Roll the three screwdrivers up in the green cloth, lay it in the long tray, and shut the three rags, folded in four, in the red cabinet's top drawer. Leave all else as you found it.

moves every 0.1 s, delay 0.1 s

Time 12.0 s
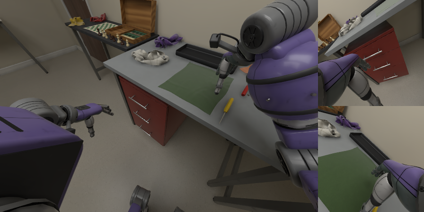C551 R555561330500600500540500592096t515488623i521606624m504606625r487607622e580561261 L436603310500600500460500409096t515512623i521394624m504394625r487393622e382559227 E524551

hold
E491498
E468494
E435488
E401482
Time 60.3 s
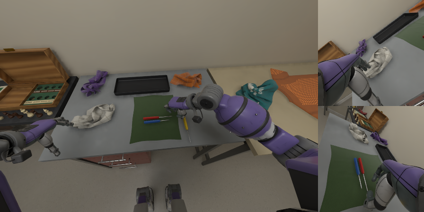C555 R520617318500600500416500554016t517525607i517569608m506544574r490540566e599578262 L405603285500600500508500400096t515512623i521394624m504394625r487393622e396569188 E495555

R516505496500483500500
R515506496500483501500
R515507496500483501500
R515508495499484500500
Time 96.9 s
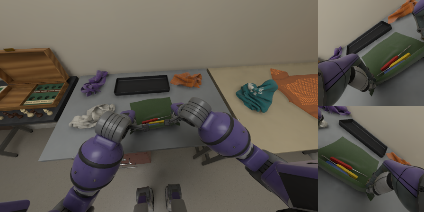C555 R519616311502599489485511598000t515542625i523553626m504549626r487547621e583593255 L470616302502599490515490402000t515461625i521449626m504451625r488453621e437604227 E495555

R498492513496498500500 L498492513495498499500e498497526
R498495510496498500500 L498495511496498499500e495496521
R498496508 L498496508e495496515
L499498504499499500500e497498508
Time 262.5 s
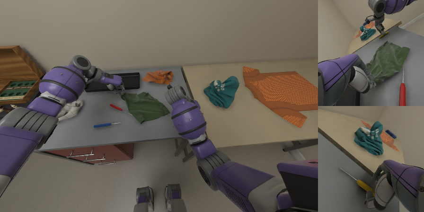C555 R541629330500600500598500522016t517525607i517569608m506543574r490540566e545601257 L445613354507600502403508475000t516459623i518446624m507455563r490457556e412567278 E495555

R500486500500494499500e495501497 L513473495502492494500
R499486500501489498500 L513473495503492493500
R499486500503485496500 L513473495504493493500
R500486501503484496500 L513473495504493492500
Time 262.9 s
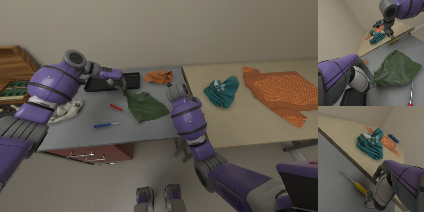C555 R541623330501600501595499531016t517525607i517569608m506543574r490540566e544601256 L450601352515599507408517464000t516459623i518446624m507455563r490457556e407568272 E495555

R500486501503483496500 L514472494504493492500
R499485501503483497500 L514472494504493492500
R499486501503482497500 L514473494504493492500
R500487502503483496500 L513474495504493493500
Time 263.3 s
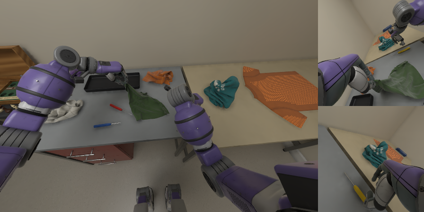C555 R541616330506600506584492553016t517525607i517569608m506543574r490540566e550602253 L457589350525596515415529456000t516459623i518446624m507455563r490457556e403570267 E495555

R500487502503483496500 L513475495504492493500
R500487502502484497500 L513475494504492492500
R499488502502484497500e521497499 L512476494504493492500
R499488502503483496500 L511475495504493492500
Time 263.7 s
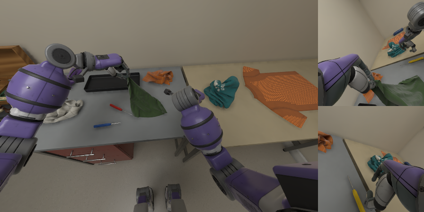C555 R541611331509599512568485572016t517525607i517569608m506543574r490540566e557602252 L462578348532592523424540449000t516459623i518446624m507455563r490457556e401572264 E495555

R500490501503483497500 L511477495504493493500e496501494
R500491501503483499500 L510479495504494494500
R501491501504482499500 L510479495505495495500
R500491501504483500500 L509479495505496496500
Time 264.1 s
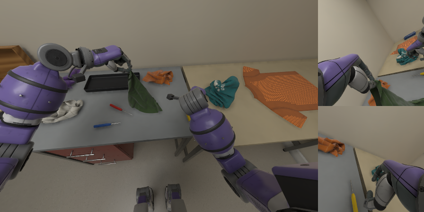C555 R541606332510598519547479586016t517525607i517569608m506543574r490540566e567600250 L467568346539586532434550445000t516459623i518446624m507455563r490457556e400572261 E495555

R499491501504483500500 L509480495504496496500
R499491501504483500500 L509480496504496496500
R499492500504483500500 L509480496504496496500
R499493500504483501500 L509480495505496496500
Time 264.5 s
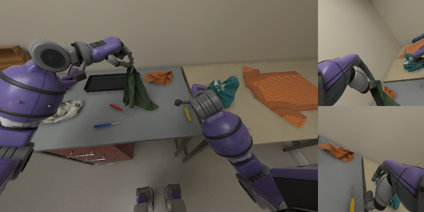C555 R540602333505596526524473593016t517525607i517569608m506543574r490540566e577598247 L471559344541582540441558444000t516459623i518446624m507455563r490457556e401573261 E495555

R499492501504483501500e529486494 L508481495505496496500
R498493501504483500500 L508482495504496496500
R497493501504483500500 L508482496504496496500
R497493500504483501500 L507483496504495496500
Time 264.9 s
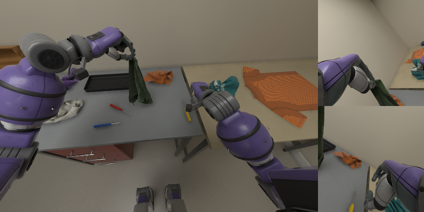C555 R539599333497595532500468595016t517525607i517569608m506543574r490540566e588593244 L475551343543576548448565445000t516459623i518446624m507455563r490457556e403575262 E495555

R498493500504483501500 L506484496504495496500
R498494501504483501500 L506484495504496496500
R497495501504483500500 L506484496505496496500
R497496501504482500500 L506485496505496496500
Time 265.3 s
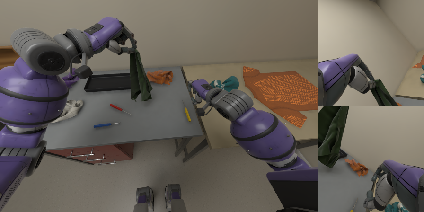C555 R538596334488593536477462590016t517525607i517569608m506543574r490540566e598585243 L478543341544571555455571445000t516459623i518446624m507455563r490457556e406577263 E495555

R497496501503484500500 L505487496504496496500
R498497501502488501500 L503490497503497497500
R499498501502493501500 L502494499
R499499500
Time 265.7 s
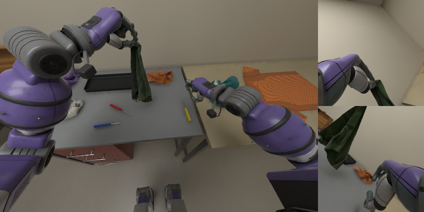C555 R536594334480591536457459580016t517525607i517569608m506543574r490540566e607576244 L480537340545565562462576448000t515459623i518446624m507455563r490457556e409579264 E495555

hold
hold
hold
hold
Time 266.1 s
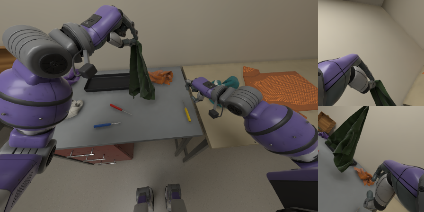C555 R536594334479591537456457579016t517525607i517569608m506543574r490540566e608575244 L480537340545564562462577448000t515459623i518446624m507455563r490457556e410579264 E495555

Rt500499501i500501502
Rt501495507i499507509m499501509
Rt502483516i501520517m498512533
Rt499475516i502527514m499541547
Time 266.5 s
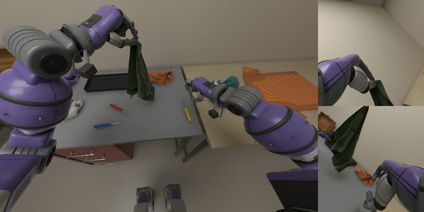C555 R536594334479591537456458579020t517523609i517572612m506543577r490540566e608575244 L480537340545564562462577448000t515459623i518446624m507455563r490457556e410579264 E495555

Rt500472508i506526505m501554537
Rt498480501i506515500m502546516
Rt498490499m502526502
Rt498496499
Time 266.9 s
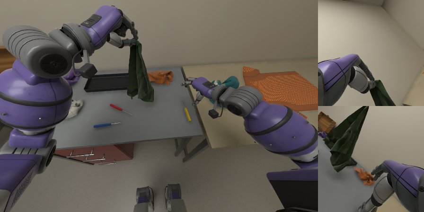C555 R536594334479591537456458579093t517492624i522605625m506595626r490540566e608575244 L480537340545564562462577448000t515459623i518446624m507455563r490457556e410579264 E495555

hold
Rm500502500
hold
hold
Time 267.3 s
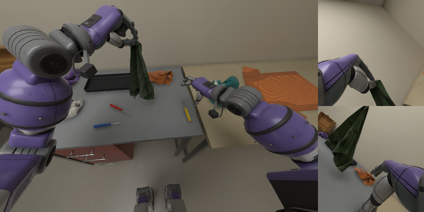C555 R536594334479591537456458579096t516488623i523604625m507606625r490540566e608575244 L480537340545564562462577448000t515459623i518446624m507455563r490457556e410579264 E495555

hold
hold
hold
hold
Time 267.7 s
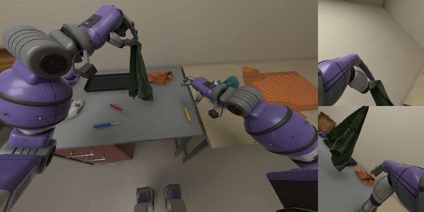C555 R536594334479591537456458579096t516488623i523604625m507607625r490540566e608575244 L480537340545564562462577448000t515459623i518446624m507455563r490457556e410579264 E495555

hold
hold
hold
hold
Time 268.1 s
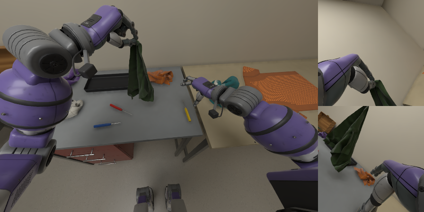C555 R536594334479591537456458579096t516488623i523604625m507607625r490540566e608575244 L480537340545564562462577448000t515459623i518446624m507455563r490457556e410579264 E495555

hold
hold
hold
hold
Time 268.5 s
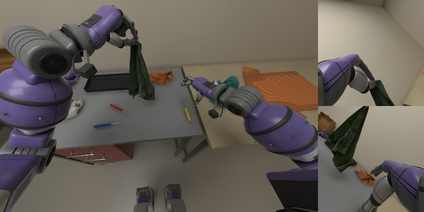C555 R536594334479591537456458579096t516488623i523604625m507607625r490540566e608575244 L480537340545564562462577448000t515459623i518446624m507455563r490457556e410579264 E495555

hold
hold
hold
hold
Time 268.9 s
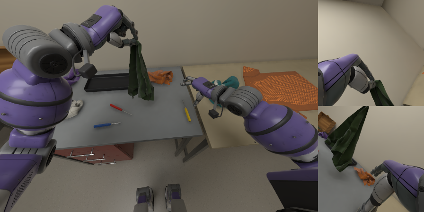C555 R536594334479591537456458579096t516488623i523604625m507607625r490540566e608575244 L480537340545564562462577448000t515459623i518446624m507455563r490457556e410579264 E495555

hold
hold
hold
hold
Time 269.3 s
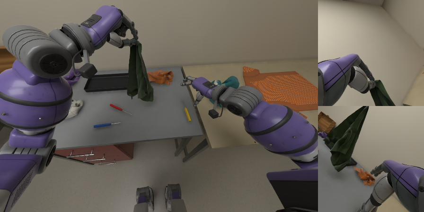C555 R536594334479591537456458579096t516488623i523604625m507607625r490540566e608575244 L480537340545564562462577448000t515459623i518446624m507455563r490457556e410579264 E495555

hold
hold
hold
hold
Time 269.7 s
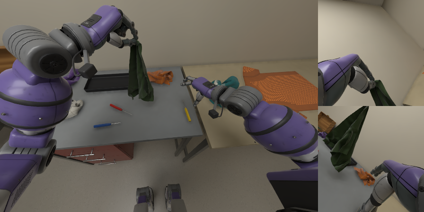C555 R536594334479591537456458579096t516488623i523604625m507607625r490540566e608575244 L480537340545564562462577448000t515459623i518446624m507455563r490457556e410579264 E495555

hold
hold
hold
hold
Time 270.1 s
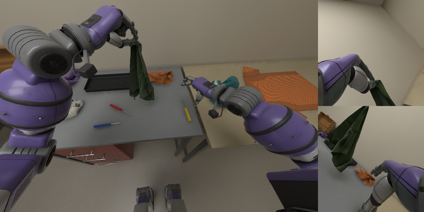C555 R536594334479591537456458579096t516488623i523604625m507607625r490540566e608575244 L480537340545564562462577448000t515459623i518446624m507455563r490457556e410579264 E495555

hold
hold
hold
hold
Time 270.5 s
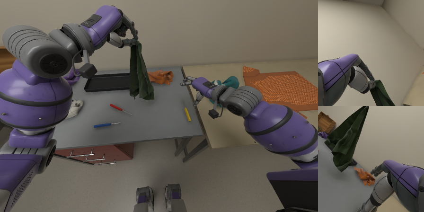C555 R536594334479591537456458579096t516488623i523604625m507607625r490540566e608575244 L480537340545564562462577448000t515459623i518446624m507455563r490457556e410579264 E495555

hold
hold
hold
hold
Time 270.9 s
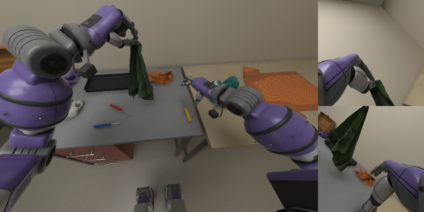C555 R536594334479591537456458579096t516488623i523604625m507607625r490540566e608575244 L480537340545564562462577448000t515459623i518446624m507455563r490457556e410579264 E495555

hold
hold
hold
hold
